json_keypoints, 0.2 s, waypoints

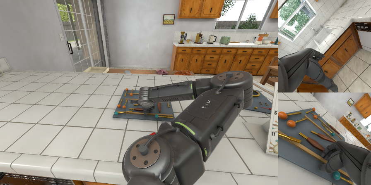R 148 -616 22, 0 1 -100, -2 -100 -1, 19, tips 12 22 105, 20 53 105, 4 55 105, -8 34 55, -18 33 50. L 466 358 288, 0 0 -100, -100 0 0, 81, tips 13 10 103, 18 -89 104, 3 -90 105, -11 -90 102, -24 -88 86. Base. Head -77 30. Camera 71 -91 468, 19 -84 -50, -98 -22 0
{"right": {"points": [147.6, -617.0, 142.0, 148.6, -596.3, 22.2, 147.7, -635.7, 21.8], "thumb": [12.3, 22.2, 104.7], "index": [19.7, 53.5, 104.8], "middle": [4.5, 54.9, 105.1], "ring": [-8.4, 33.8, 55.4], "little": [-17.9, 33.2, 50.3]}, "left": {"points": [466.2, 357.6, 407.8, 415.7, 357.7, 287.9, 516.3, 357.8, 287.7], "thumb": [12.6, 10.3, 103.3], "index": [17.7, -89.0, 104.3], "middle": [3.3, -89.5, 105.2], "ring": [-10.6, -90.1, 102.1], "little": [-23.6, -87.9, 85.7]}, "base": [0.0, 0.0, 0.000], "head": [-1.347, 0.522]}

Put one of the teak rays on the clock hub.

{"right": {"points": [151.8, -635.1, 172.0, 153.1, -608.6, 52.0, 152.0, -662.3, 52.1], "thumb": [12.3, 13.2, 104.7], "index": [19.7, 62.5, 104.8], "middle": [5.5, 57.9, 103.1], "ring": [-8.4, 33.8, 55.6], "little": [-17.2, 33.3, 50.3]}, "left": {"points": [465.8, 358.9, 407.5, 415.4, 358.7, 287.5, 516.0, 358.8, 287.4]}, "base": [0.1, 0.0, 0.000], "head": [-1.346, 0.522]}
